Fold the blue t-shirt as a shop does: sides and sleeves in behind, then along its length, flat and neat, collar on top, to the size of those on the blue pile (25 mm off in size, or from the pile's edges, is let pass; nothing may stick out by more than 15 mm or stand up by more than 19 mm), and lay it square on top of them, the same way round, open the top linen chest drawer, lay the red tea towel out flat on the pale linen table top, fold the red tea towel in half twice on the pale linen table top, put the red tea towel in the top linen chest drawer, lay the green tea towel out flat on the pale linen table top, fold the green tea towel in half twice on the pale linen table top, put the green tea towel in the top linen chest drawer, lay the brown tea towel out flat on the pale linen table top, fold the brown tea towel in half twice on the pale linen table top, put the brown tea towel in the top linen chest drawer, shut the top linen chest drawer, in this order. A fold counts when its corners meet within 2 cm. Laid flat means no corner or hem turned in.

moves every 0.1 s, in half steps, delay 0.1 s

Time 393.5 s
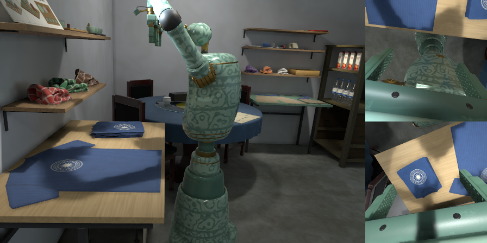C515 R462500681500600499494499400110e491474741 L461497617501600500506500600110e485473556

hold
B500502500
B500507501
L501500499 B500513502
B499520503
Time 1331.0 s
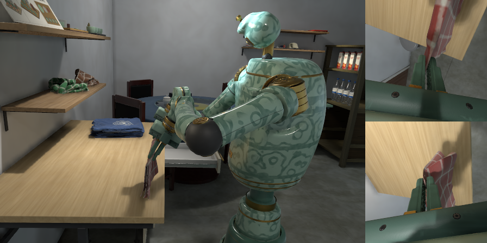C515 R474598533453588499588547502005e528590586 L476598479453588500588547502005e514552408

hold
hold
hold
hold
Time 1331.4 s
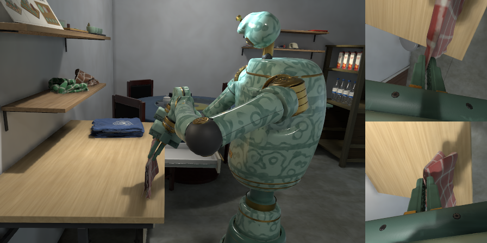C515 R474598533453588499588547502005e528590586 L476598479453588500588547502005e514552408

hold
hold
B501499498
B503496493
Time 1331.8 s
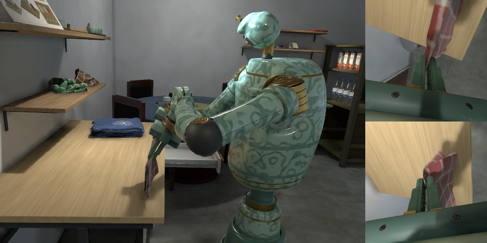C515 R474598533453588499588547502005e528590586 L476598479453588500588547502005e514552409

B505492488
B508488482
B511484477
B514480471
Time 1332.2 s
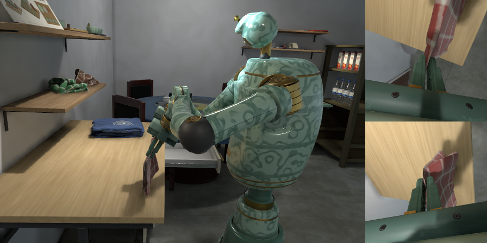C515 R473598542453588501588547498005e529590594 L472598488453588502588547498005e506552417

B516477466
B518474461
B520472458
B522468453
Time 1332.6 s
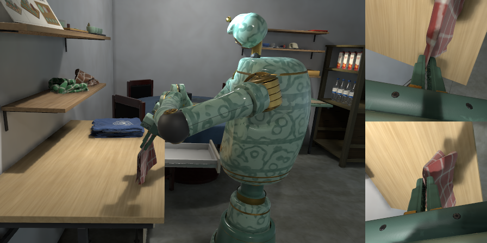C515 R469598564453588506588547489005e531590611 L463598510453588506588547489005e489552438

B524465449
B525463446
R501500501 B526461443
B526460442
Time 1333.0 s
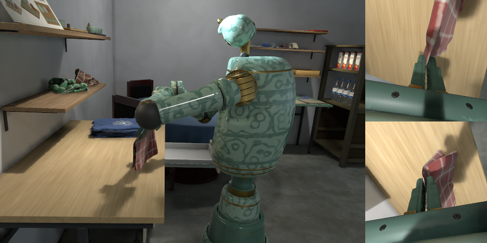C515 R469598597455588513585547476005e537590635 L455598545455588513585547476005e468552471

B527460441
B528459439
B528458439
B528458439
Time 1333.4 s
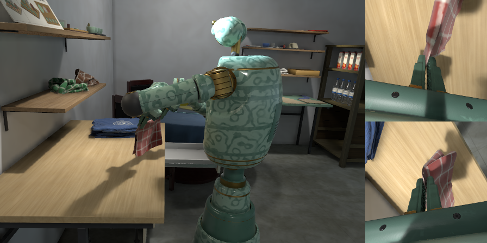C515 R475598634458588520579547461005e549590660 L452598586458588521579547462005e452552510

B528458439
B527460441
B526461443
B525463445
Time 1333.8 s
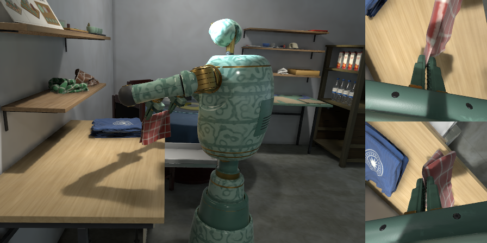C515 R488598670462588528571547448005e565590682 L456598627462588528571547448005e443552552

B524464448
B522467451
B521469455
B519472459
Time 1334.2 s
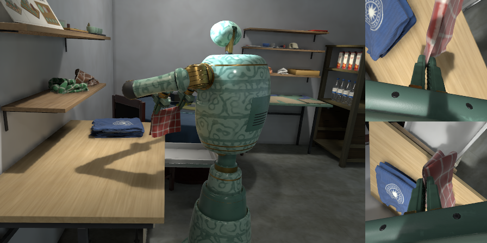C515 R504598699467588533562547438005e581590698 L466598661467588534563547438005e442552587

B517475463
B515479468
B513482473
B511485478
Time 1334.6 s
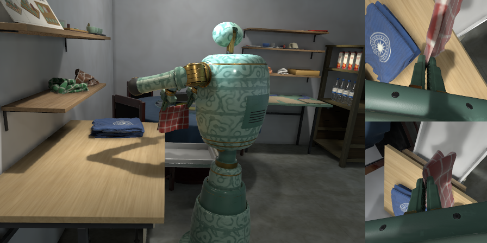C515 R517598717470588536556547431005e593590708 L475598683471588537556547432005e443552611

B508490484
B505493490
hold
hold
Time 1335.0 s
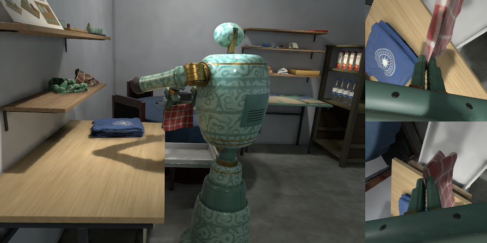C515 R523598724472588538553547429005e597590711 L480598692472588538553547429005e444552619

hold
hold
hold
hold
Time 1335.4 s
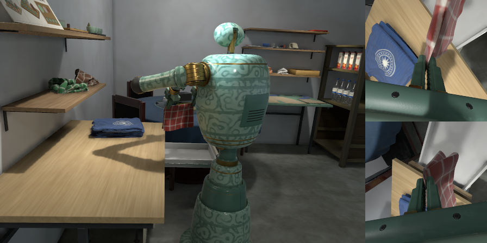C515 R523598724472588538553547429005e597590711 L480598691472588538553547429005e444552619

hold
hold
hold
hold
